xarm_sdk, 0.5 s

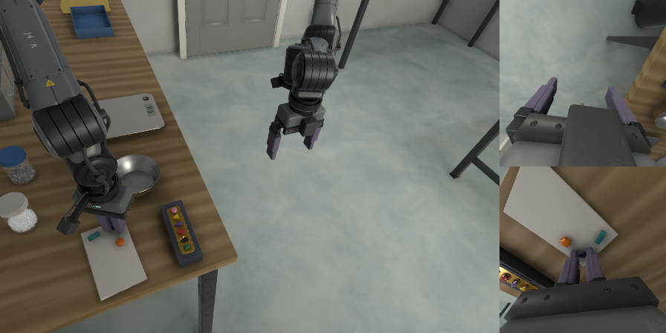R 464 -478 22, 0 0 -100, -54 -84 0, 17. L 460 -56 122, 0 0 -100, 0 -100 0, 94. Camera 889 -433 654, -57 36 -74, 42 90 12
right.set_servo_cartesian([464.1, -478.2, 21.6, 179.8, 0.2, -32.9])
right.set_gripper_position(153)
left.set_servo_cartesian([459.9, -55.7, 122.4, -180.0, 0.0, 0.0])
left.set_gripper_position(850)

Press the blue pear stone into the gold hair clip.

right.set_servo_cartesian([472.2, -466.9, 42.8, 179.9, 0.1, -45.4])
right.set_gripper_position(87)
left.set_servo_cartesian([460.0, -55.7, 122.4, -180.0, 0.0, 0.0])
